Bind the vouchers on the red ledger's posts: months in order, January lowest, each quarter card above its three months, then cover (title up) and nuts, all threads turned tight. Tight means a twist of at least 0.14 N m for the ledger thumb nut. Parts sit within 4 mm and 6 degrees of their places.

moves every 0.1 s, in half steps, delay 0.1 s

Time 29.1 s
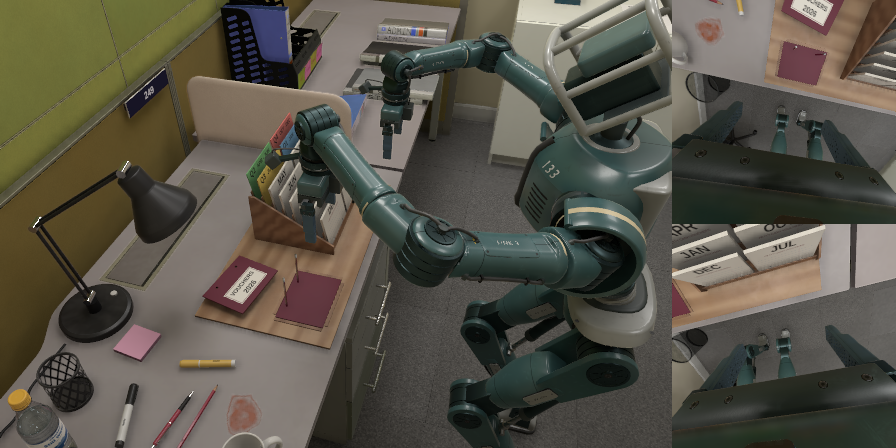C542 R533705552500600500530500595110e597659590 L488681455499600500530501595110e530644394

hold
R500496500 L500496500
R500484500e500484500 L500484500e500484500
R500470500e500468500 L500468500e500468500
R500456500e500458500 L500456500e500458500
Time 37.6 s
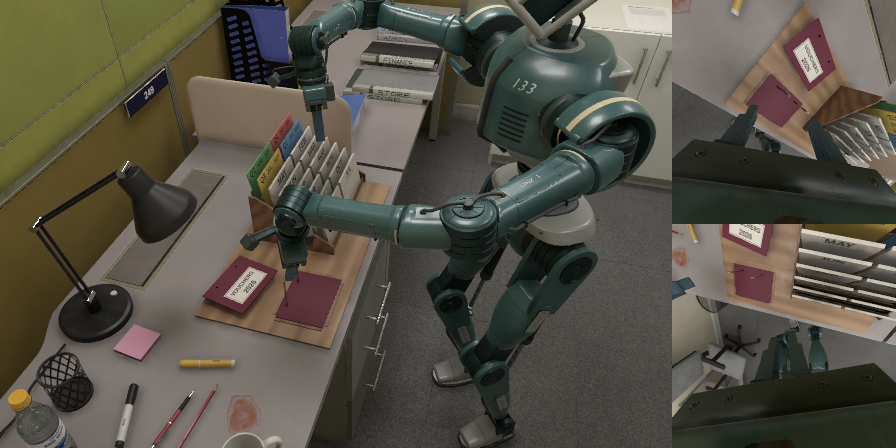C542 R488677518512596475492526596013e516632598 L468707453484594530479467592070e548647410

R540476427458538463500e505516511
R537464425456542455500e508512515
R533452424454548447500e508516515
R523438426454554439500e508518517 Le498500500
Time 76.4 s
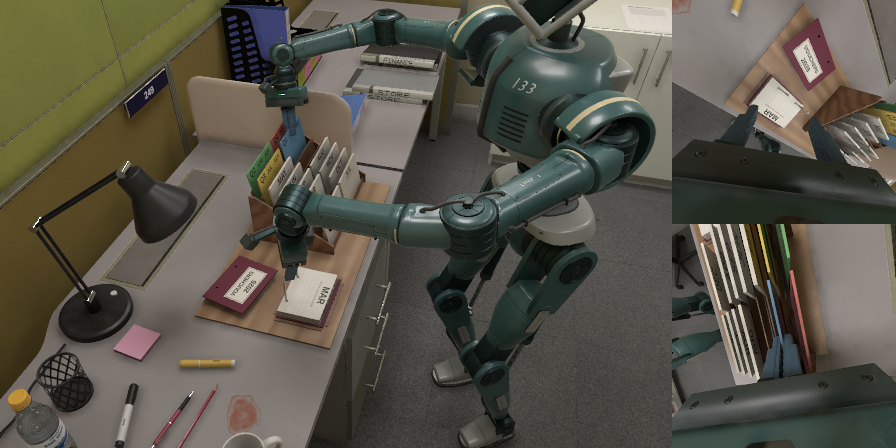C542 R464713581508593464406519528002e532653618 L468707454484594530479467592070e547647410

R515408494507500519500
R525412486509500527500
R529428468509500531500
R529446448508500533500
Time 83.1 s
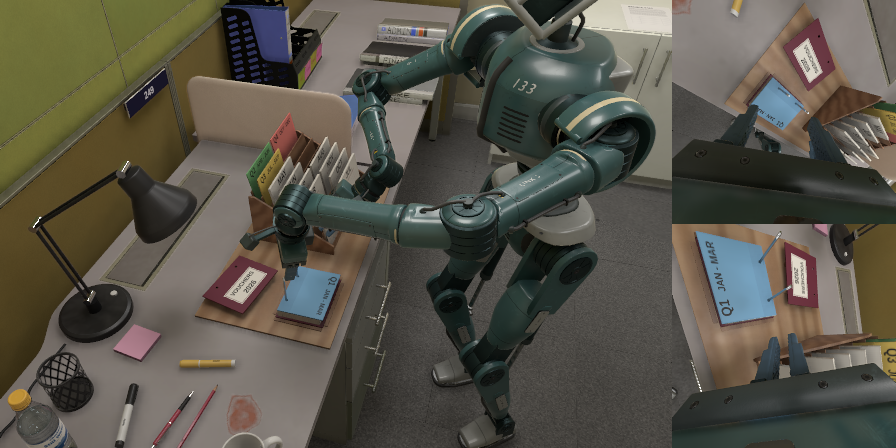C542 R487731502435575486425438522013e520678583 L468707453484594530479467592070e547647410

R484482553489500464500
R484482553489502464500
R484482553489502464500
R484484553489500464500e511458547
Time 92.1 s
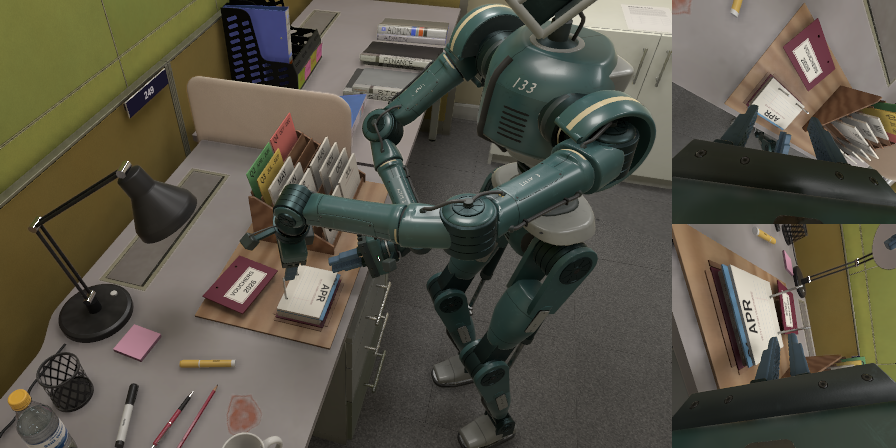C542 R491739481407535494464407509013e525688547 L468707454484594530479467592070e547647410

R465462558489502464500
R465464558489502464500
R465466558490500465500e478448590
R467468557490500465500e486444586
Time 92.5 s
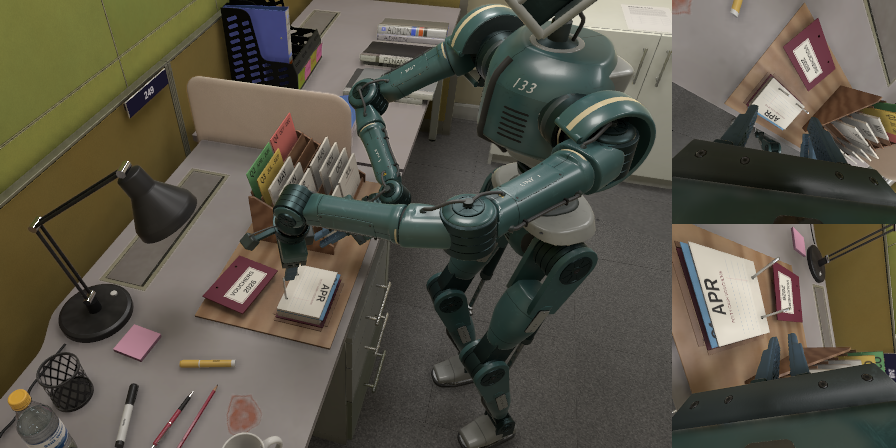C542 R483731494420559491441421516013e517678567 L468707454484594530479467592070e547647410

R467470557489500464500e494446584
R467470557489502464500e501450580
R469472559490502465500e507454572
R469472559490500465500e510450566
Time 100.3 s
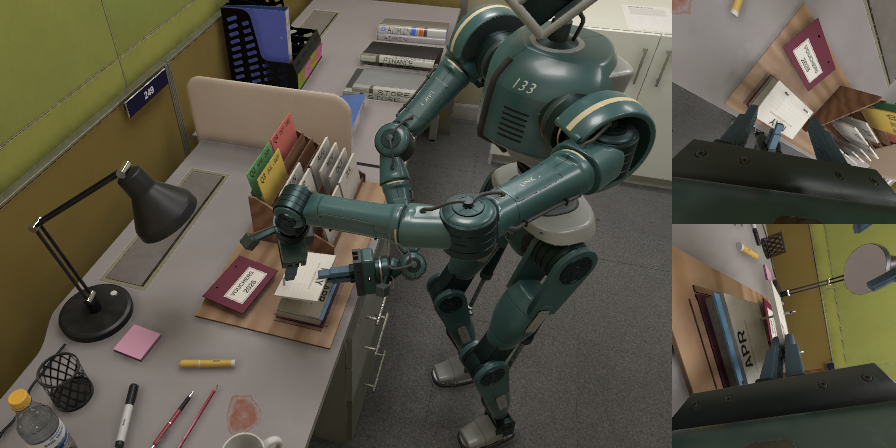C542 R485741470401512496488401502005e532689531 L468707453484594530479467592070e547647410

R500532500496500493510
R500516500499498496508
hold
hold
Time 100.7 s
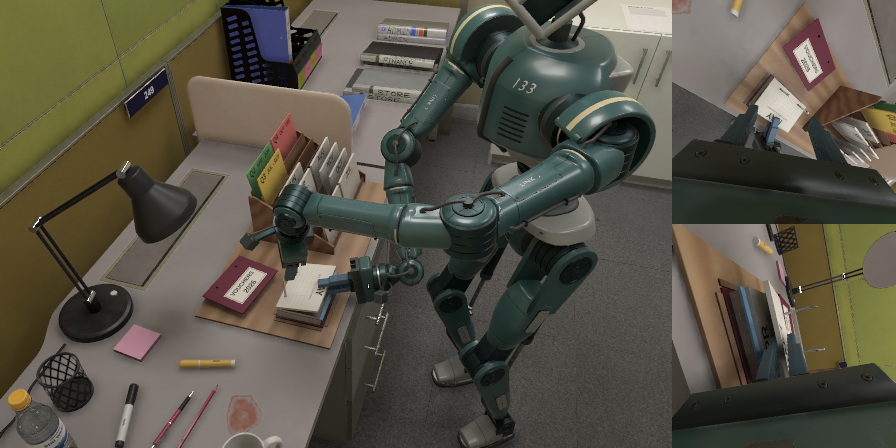C542 R485749470402517495483402504016e535691530 L468707453484594530479467592070e547647410

hold
hold
R514498499
R530496497e501498496
R544486504500500498500
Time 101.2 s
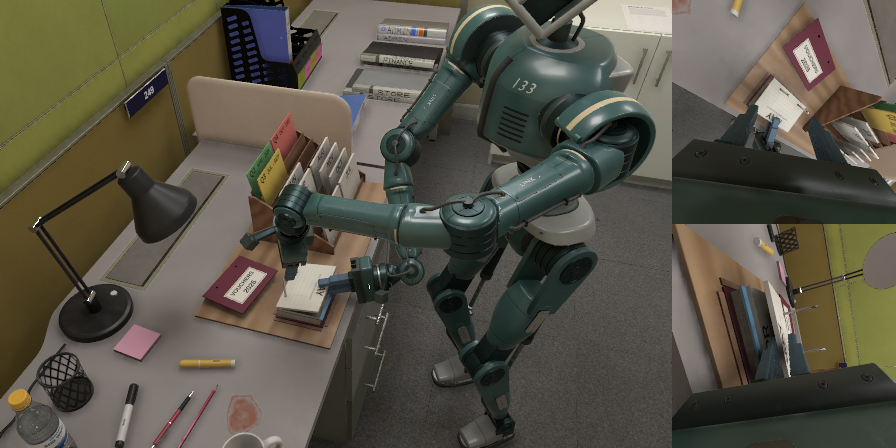C542 R486749470402517495483402504013e535691530 L468707453484594530479467592070e547647410

R545474516499500494500
R527464535497502486500
R502458549493502479500
R483460556491502471500
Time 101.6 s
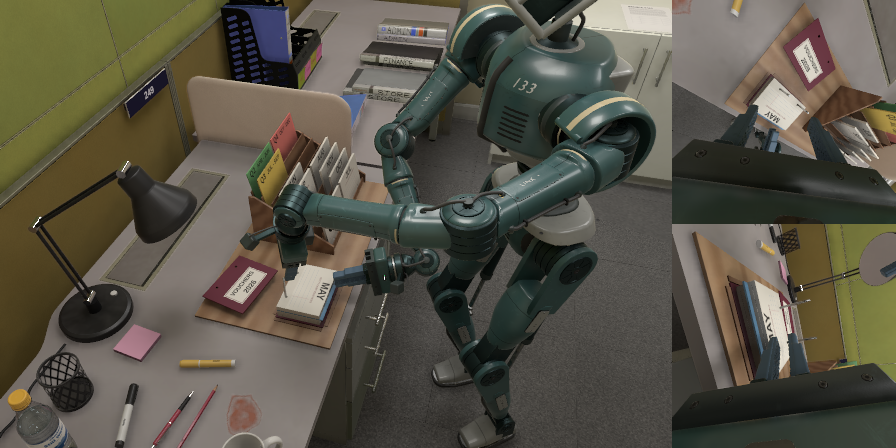C542 R494744473403522495478403505013e530689536 L468707453484594530479467592070e547647410

R473464558490500467500e441450586
R469466557490500465500
R467466557489502464500
R470470557489502464500
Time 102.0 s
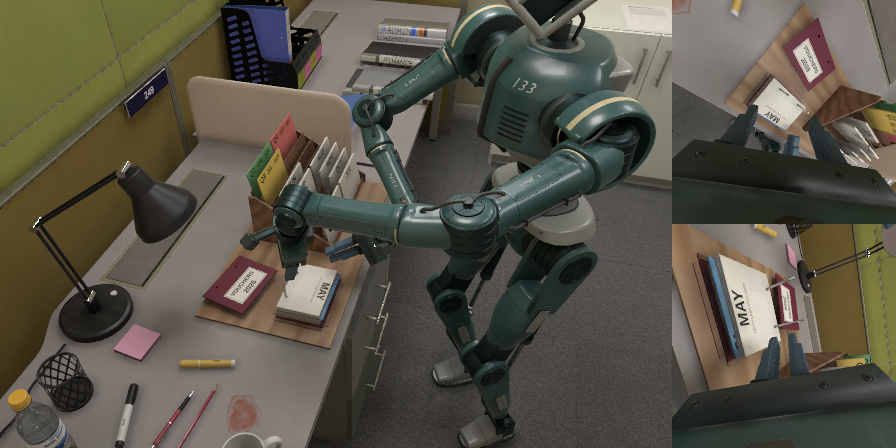C542 R489736486410544493456411512013e518679554 L468707453484594530479467592070e547647410

R470470557489500464500
R470472557490500465500
R470472557490500465500e494448588
R474476556489500464500e501448582
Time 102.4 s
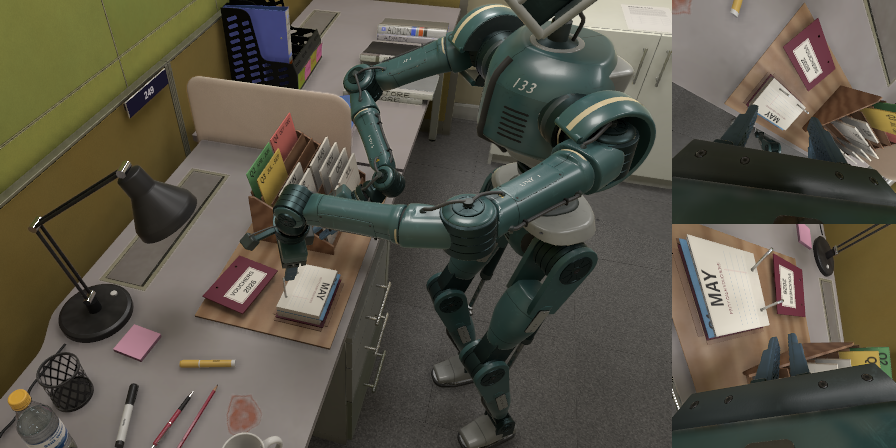C542 R483729498425566489433428519013e514670575 L468707454484594530479467592070e547647410

R474476556489500464500e508450576
R474476556489502464500e513454571
R474476556489502464500e516456564
R473478558489500464500
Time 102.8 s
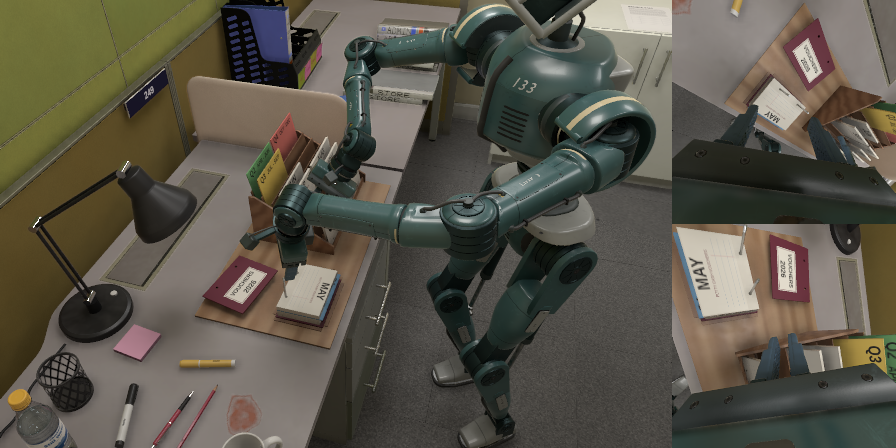C542 R478724510446582483417450524013e515659591 L468707454484594530479467592070e547647410

R475480558489500464500
R476480555489500464500
R476480555489500464500
R474480556489502464500
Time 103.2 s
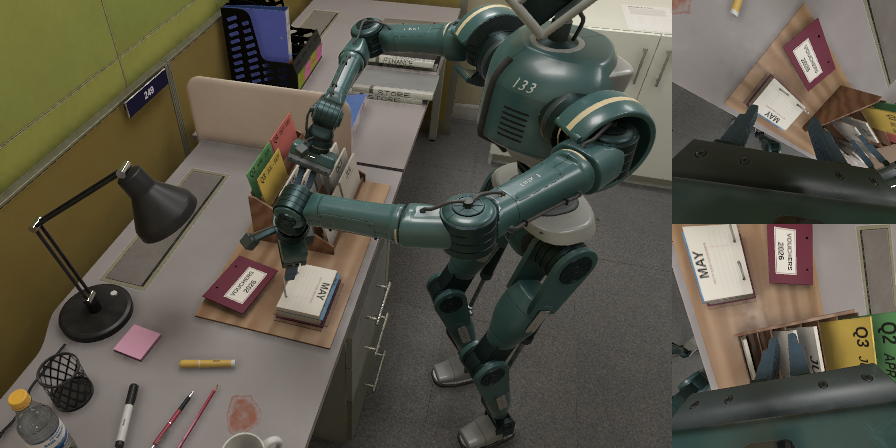C542 R472719522469592476407476527013e519652602 L468707454484594530479467592070e547647410

R476482555489500464500
R480484552490500465500
R481490548491500469500
R487498538493500479500
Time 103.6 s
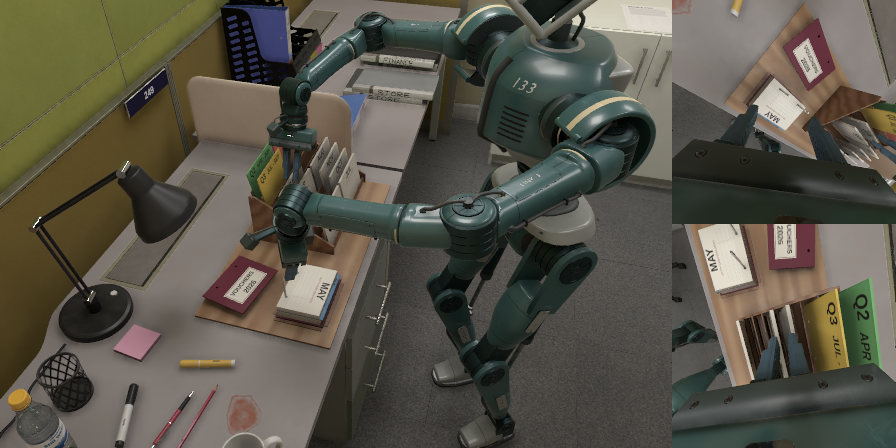C542 R467715534494595469404503529013e521650605 L468707454484594530479467592070e547647410

R494506524495500487500
R498506511499500494500
hold
R500500500
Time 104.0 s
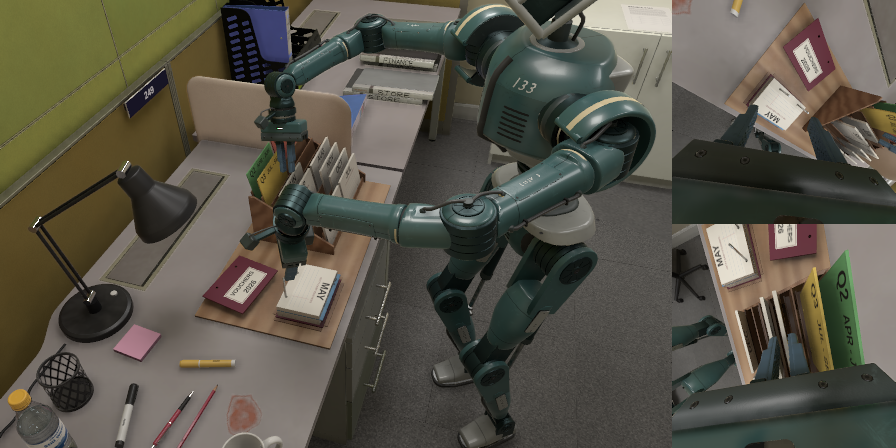C542 R465715540505593465405515529013e520651605 L468707454484594530479467592070e547647410

hold
R500502500
R502514500
R506528499
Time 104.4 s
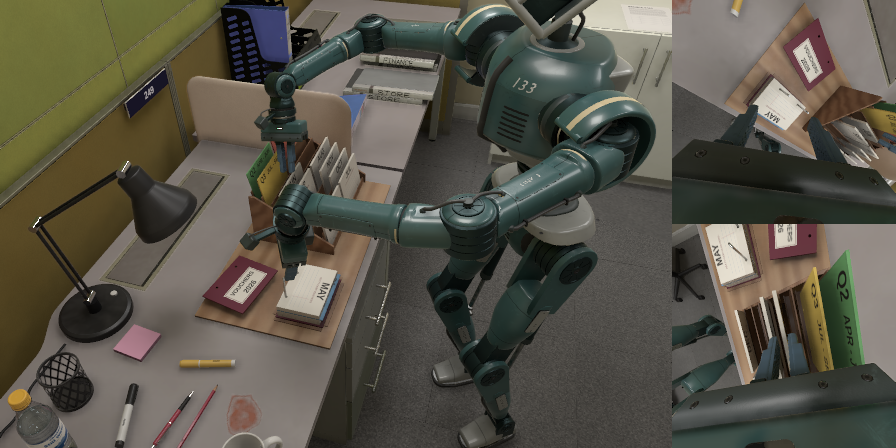C542 R465716540504594465405515529013e520651605 L468707453484594530479467592070e547647410

R508536498500500498500
R509538496499500496500
R507534496499500494500e496508491
R506524499499500494500
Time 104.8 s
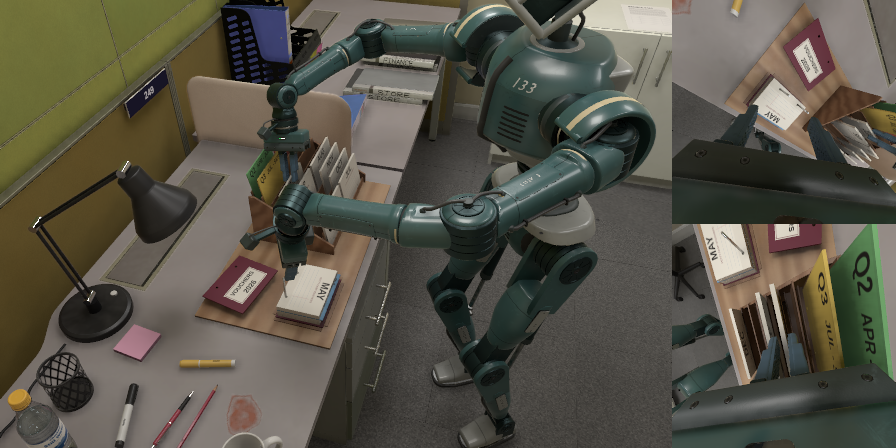C542 R467723539506593465406517528013e520654604 L468707454484594530479467592070e547647410

R502510500
hold
hold
R500500500500500500487
hold
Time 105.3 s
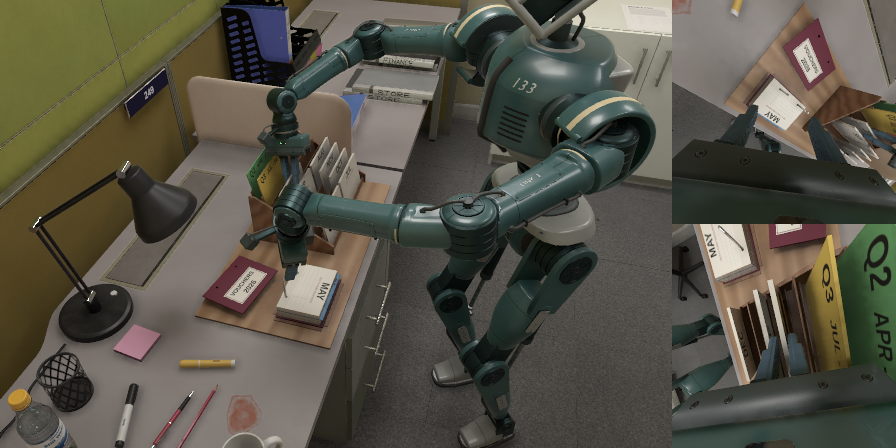C542 R467725539508593464406519528013e520655603 L468707454484594530479467592070e547647410

hold
hold
hold
hold
R498484500
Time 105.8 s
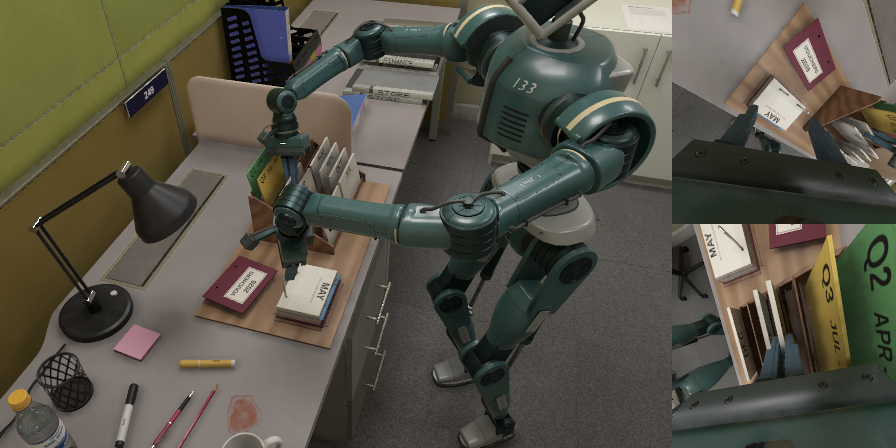C542 R467725539508593464406519528005e520655603 L468707453484594530479467592070e547647410

R494466501
R492436502501500506500
R494416501503500514500
R501410494506500523500
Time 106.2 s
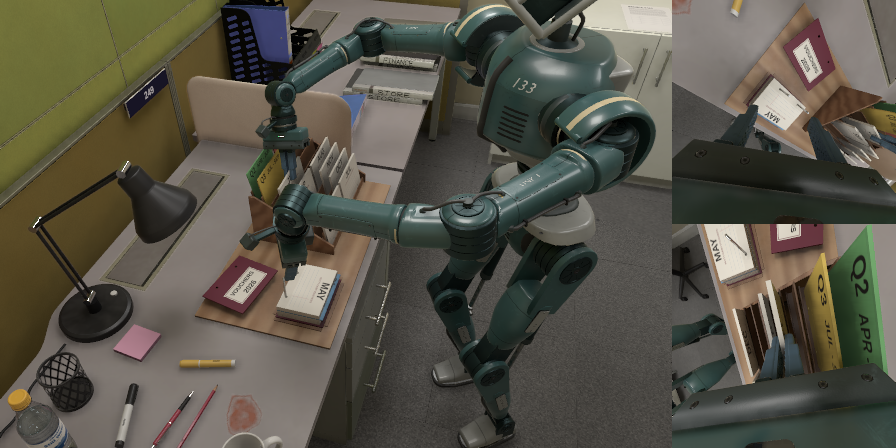C542 R466718539507593465406518528005e520652604 L468707453484594530479467592070e547647410

R508420484509500531500
R515440470510500535500
R518458456510500535500e501476504
R522474447510500535500e491482490
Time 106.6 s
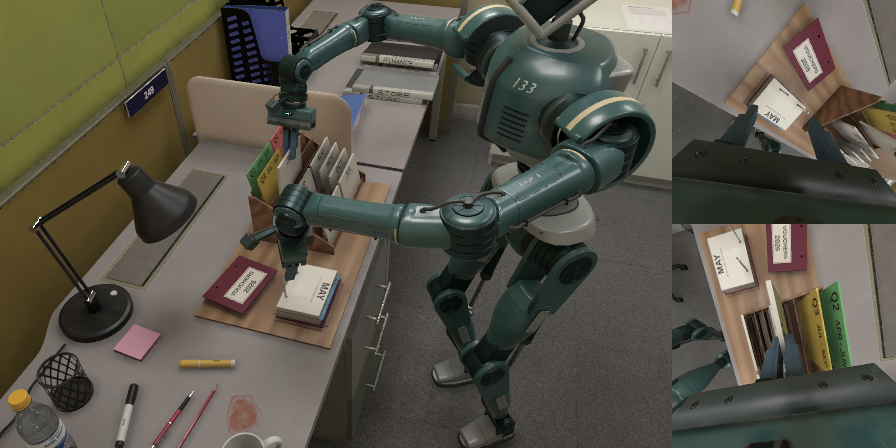C542 R467702536487595471404495529005e523645609 L468707454484594530479467592070e547647410

R523484443512498534500e486488483
R524492439510498535500
R522494439511500536500
R521500441511500536500
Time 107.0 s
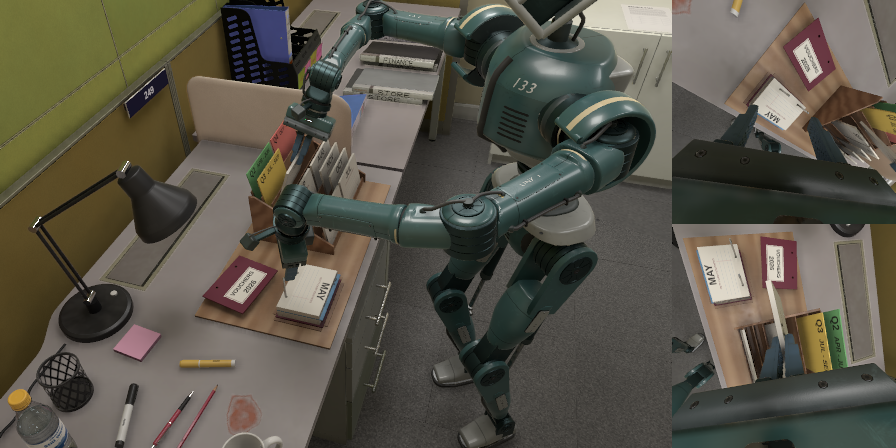C542 R472698524462590478409468527005e520642606 L468707454484594530479467592070e547647410

R521506441510500535500
R521514441510500535500
R519518442511500536500
R517526442511500536500
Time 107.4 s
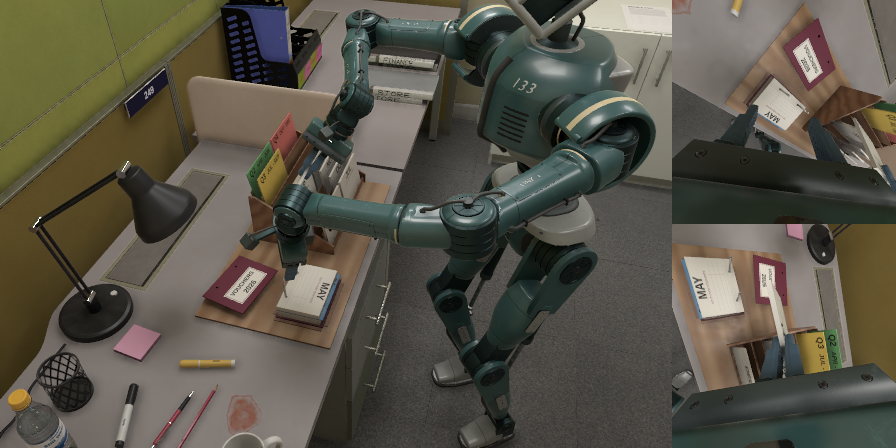C542 R477699511440578485421443523005e513645594 L468707454484594530479467592070e547647410

R516530440511500536500e476532409
R515534443511500536500
R515536443511498536500
R513542443511498536500
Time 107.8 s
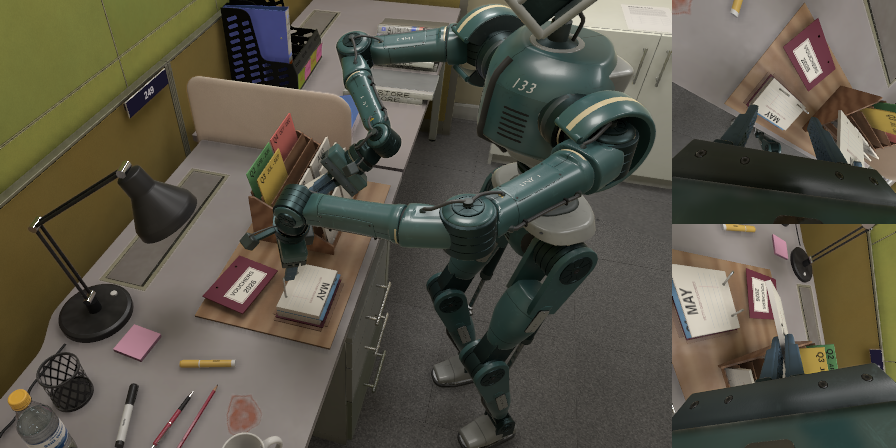C542 R480705499421560491439423517005e508653575 L468707453484594530479467592070e547647410

R511544444511500536500
R511548444511500536500
R509550444511500536500e527550407
R509554444511500536500e537550407
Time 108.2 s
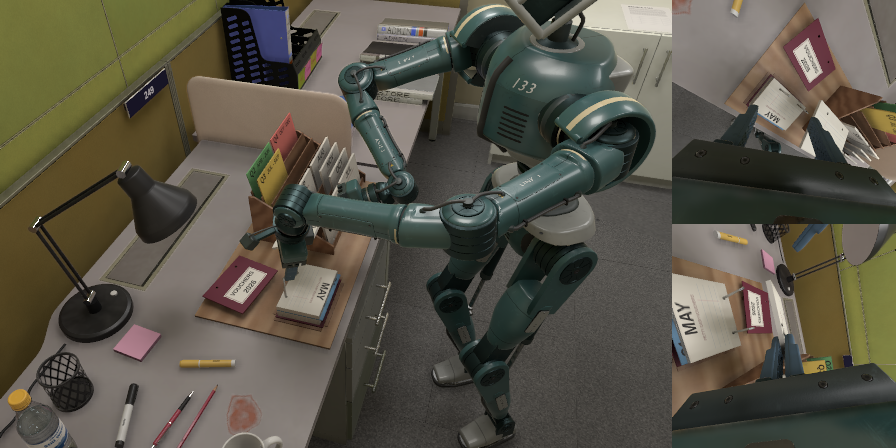C542 R483715487407537495463408510005e510664554 L468707453484594530479467592070e547647410

R508554447510498535500e547554413
R508554449509498531500
R505550453508500525500
R502538467506500515500e549548464
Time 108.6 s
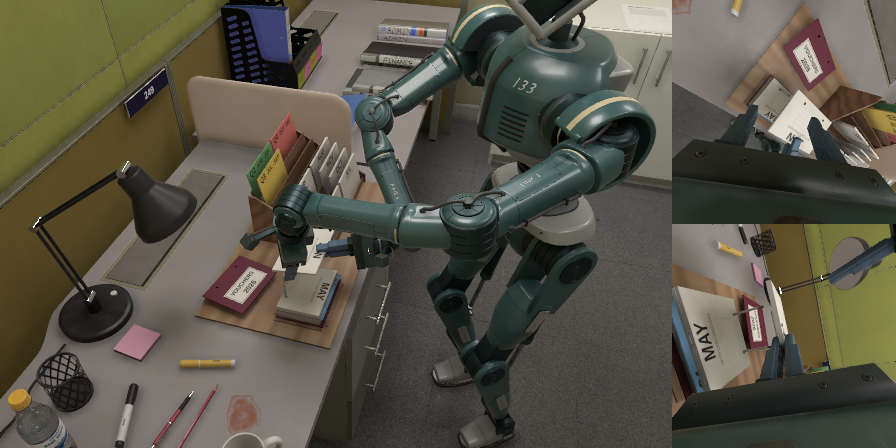C542 R485726475401512496488401503005e520676535 L468707453484594530479467592070e547647410

R500526482e531536484
R497514495
hold
R498502500500500500500
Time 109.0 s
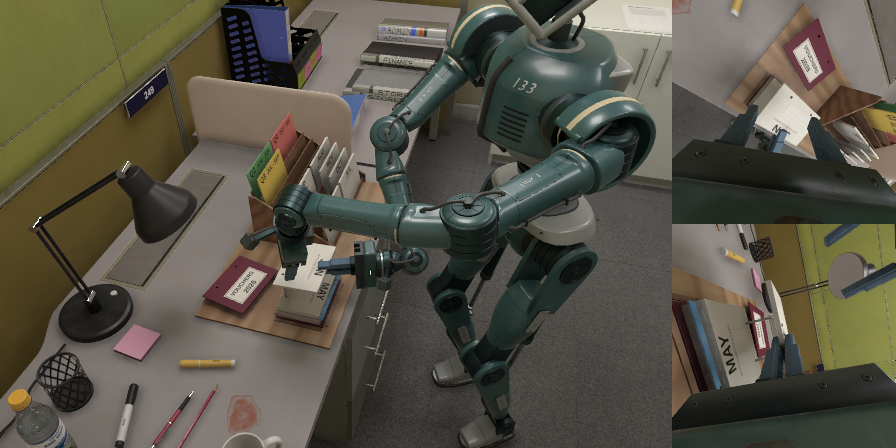C542 R485732470400505496495400501005e528683530 L468707454484594530479467592070e547647410

hold
hold
R502502501
R502506501500500498500e504510507
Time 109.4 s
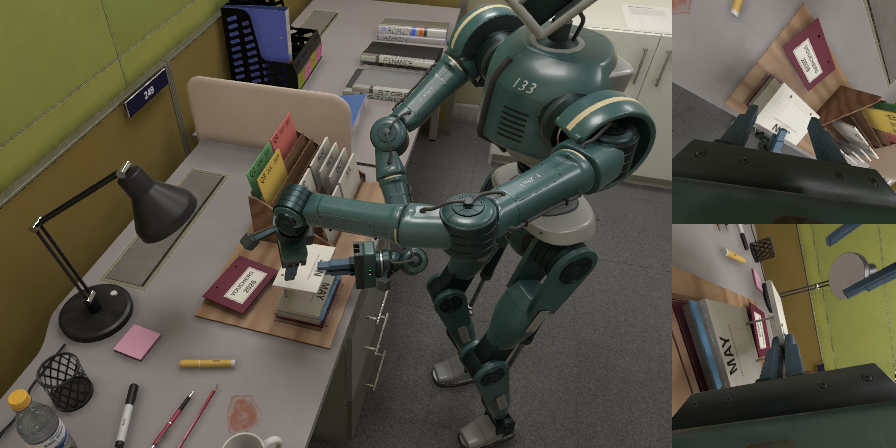C542 R485732470400505496495400501005e528683530 L468707454484594530479467592070e547647410

R500512502499500496500e507516511
R500516500499500496500e508516508
R500524500499500494500
R500532500498500492500
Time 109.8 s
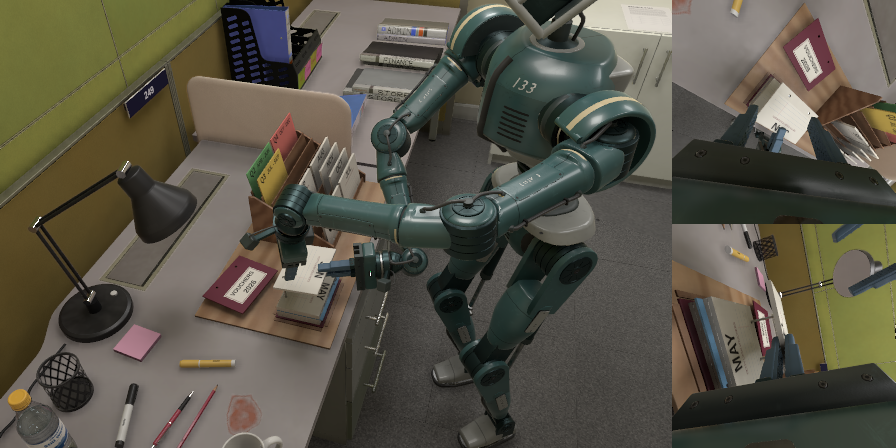C542 R485735470400507496493400501005e529686531 L468707454484594530479467592070e547647410

R500542500498500490500
R500550500497500488500
R500544500498500490500
R500528500498500492510
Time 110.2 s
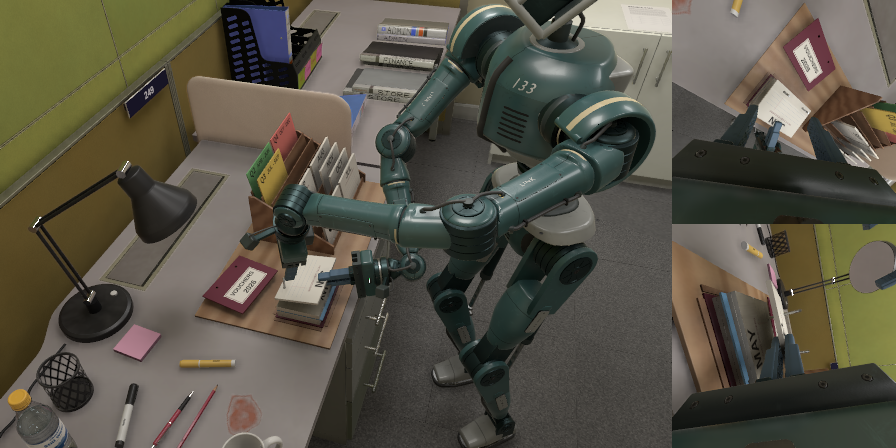C542 R485743470401514496486401503005e533689531 L468707453484594530479467592070e547647410

R500514500499500496508
hold
hold
hold
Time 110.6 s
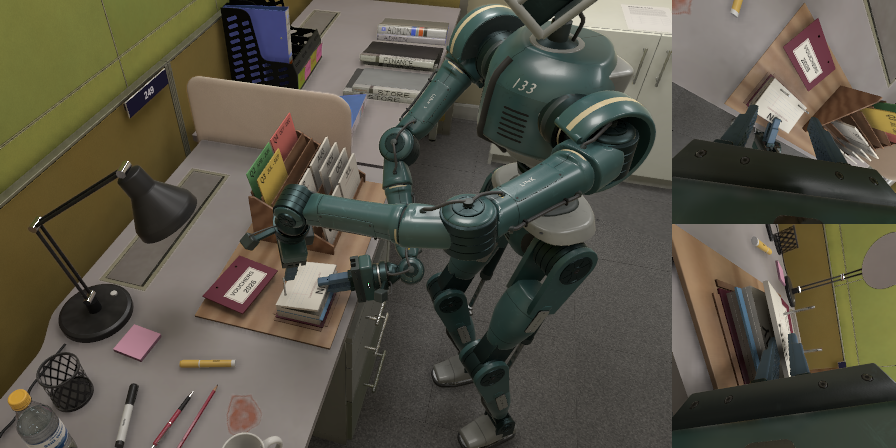C542 R485747470402517496483402504013e534691530 L468707453484594530479467592070e547647410

hold
R514498499
R528496497
R542486504500500498500
R545472516499500494500
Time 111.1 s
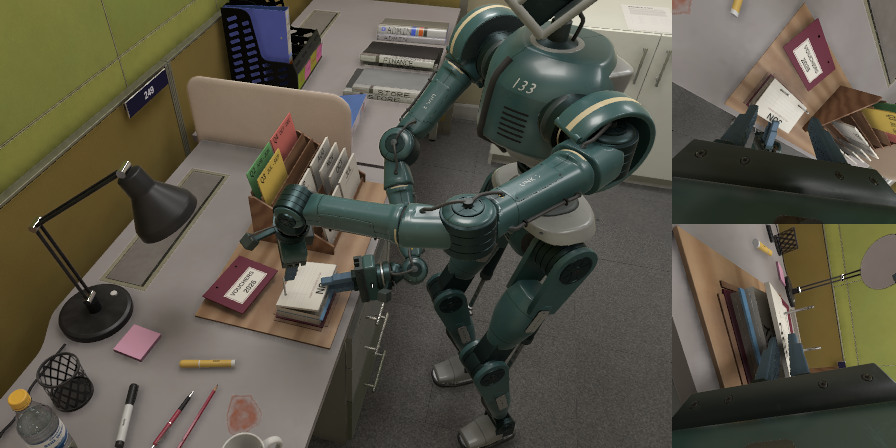C542 R488747469402517496483402504013e534691531 L468707453484594530479467592070e547647410

R521460536495500487500e450472549
R492452553493500479500
R468452561491500471500
R456454564490502465500
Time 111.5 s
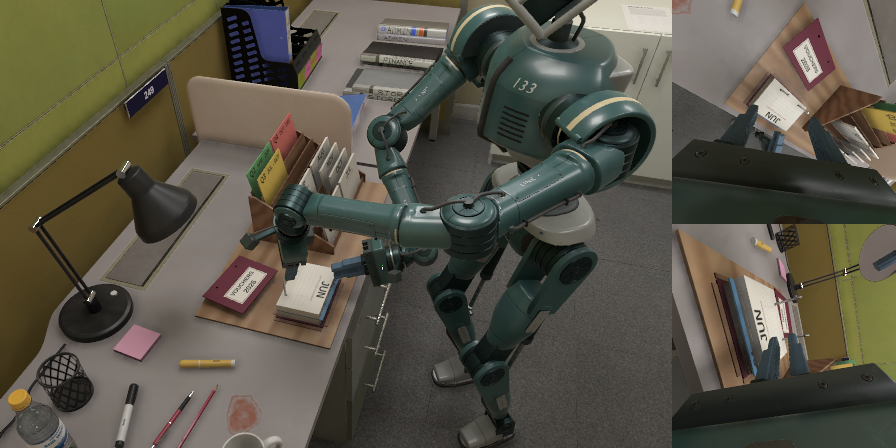C542 R493739476404526495473404507013e525686541 L468707453484594530479467592070e547647410

R451458563490502465500
R451460563490500465500e462440598
R451460563489500464500e470436598
R453460561489500464500e482438595
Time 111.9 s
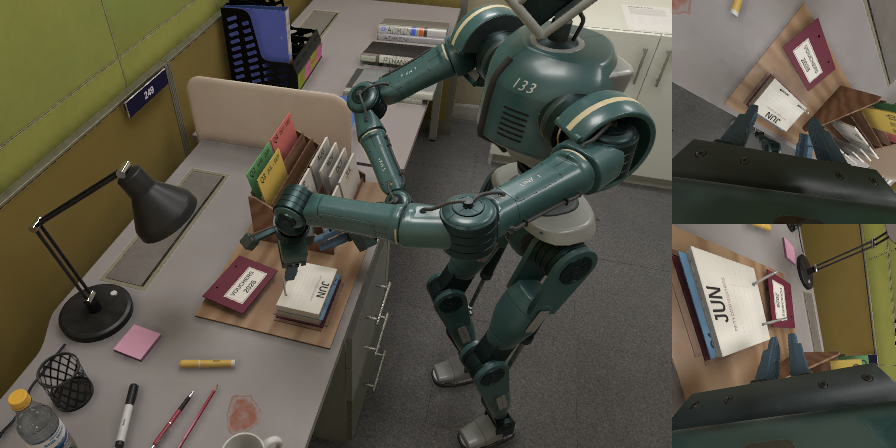C542 R483730490414550492449415514013e515675562 L468707453484594530479467592070e547647410

R455462562489500464500
R455464562489502464500
R455466562490502465500
R457466560490500465500
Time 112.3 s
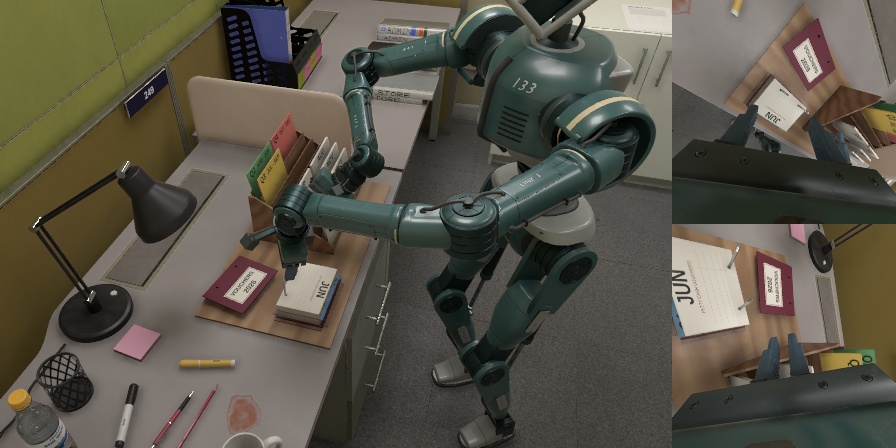C542 R473722504430571488428433520013e513662582 L468707454484594530479467592070e547647410

R455466562489500464500
R457468562489500464500
R459470561489502464500
R457470562489502464500
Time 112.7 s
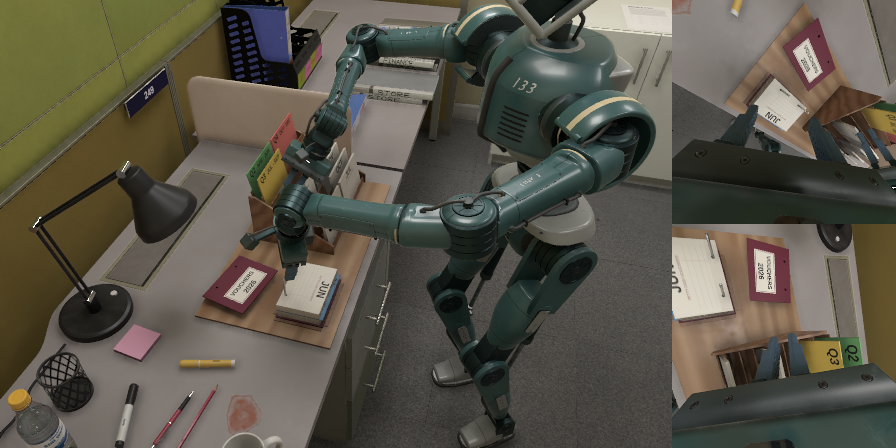C542 R464715517451585482414456525013e516653596 L468707454484594530479467592070e547647410

R459470559489500464500
R459470559489500464500
R459472561489500464500e494486493
R461472559489500464500e487486480
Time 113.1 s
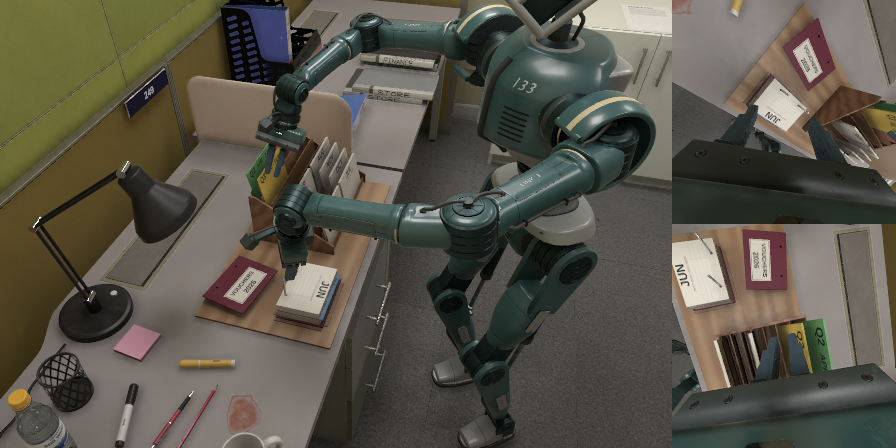C542 R454708530475594475406482528013e517648600 L468707453484594530479467592070e547647410

R462476556490500465500
R466482554491500469500
R475492543493500479500
R485502530495500489500
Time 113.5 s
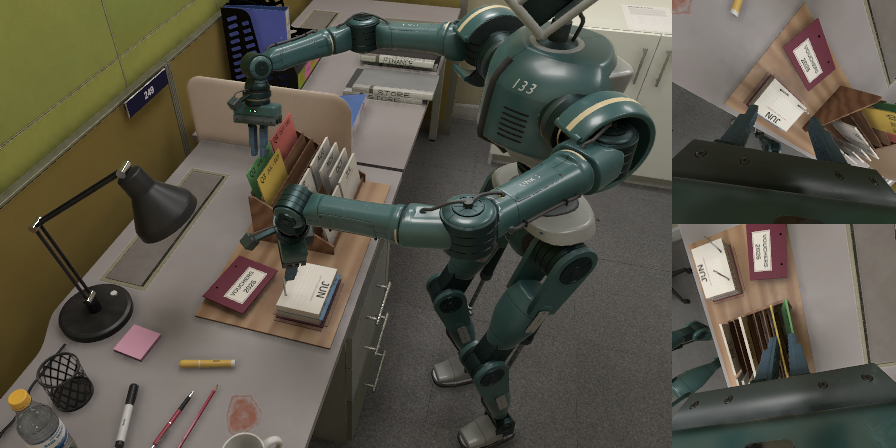C542 R446703542499595467405509529013e514647594 L468707454484594530479467592070e547647410

R494506516499500494500
hold
hold
hold
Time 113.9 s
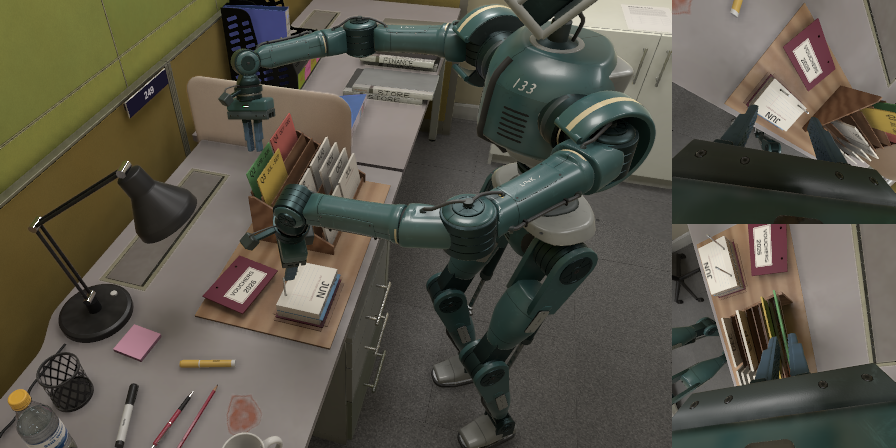C542 R444703546505594465405516528013e512647590 L468707454484594530479467592070e547647410

R502514500
R506528499
R509538496500500498500
R509538496
